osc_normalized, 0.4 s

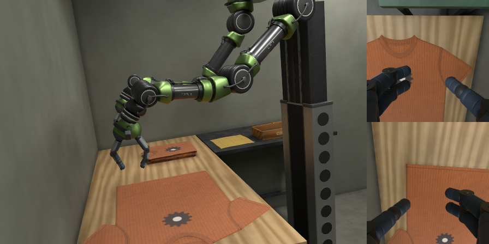R 722 -310 320, 0 0 -100, -100 -5 0, 50, tips 0 -34 145, 12 33 147, -12 33 147. L 789 305 320, 0 0 -100, 98 -20 0, 49, tips 0 34 145, 12 -32 147, -12 -32 147. Base. Camera 893 1325 646, -27 -94 -20, -95 30 -12

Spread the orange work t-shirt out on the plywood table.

[0.003, -0.002, -0.266, 0.000, 0.000, 0.000, 0.21, 0.000, 0.000, 0.000, 0.000, 0.000, 0.000, 0.000, 0.000, 0.000, -0.002, 0.002, -0.274, 0.000, 0.000, 0.000, 0.21, 0.000, 0.000, 0.000, 0.000, 0.000, 0.000, 0.000, 0.000, 0.000, 0.000, 0.000, 0.000]
